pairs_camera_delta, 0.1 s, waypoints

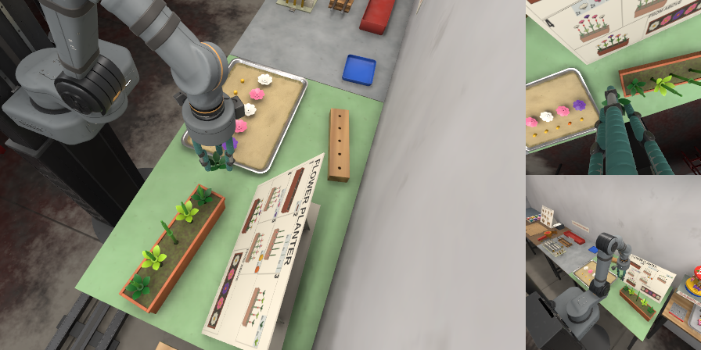R -108 -34 792, -2 47 88, 2 88 -47, 44. Base. Camera 871, 3 -48 -88

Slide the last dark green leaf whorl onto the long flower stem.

position x=-42 y=+60 z=-73 rotation rx=-0.2 ry=-1.8 rz=-2.4 grip=-8 | base forward=+0 left=+0 turn_left=+0.0
